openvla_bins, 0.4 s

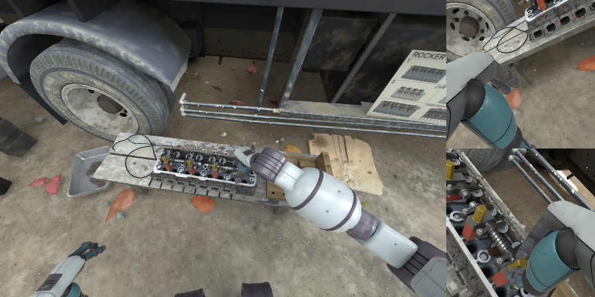R 79 90 749, 0 57 82, -33 -78 54, 5, tips 25 40 153, 24 76 155, 9 56 87. L -431 411 561, 0 57 82, 10 82 -57, 119, tips 21 13 152, 30 -130 154, 6 -130 154. Base. Head -6 55. Camera 1189, 0 -57 -82

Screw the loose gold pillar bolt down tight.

128 128 128 128 128 128 0 114 134 128 140 123 128 128 128 128 128 128 128 128 128 128 255 128 128 128 128 128 128 128 128 128 128 128 128 128 128
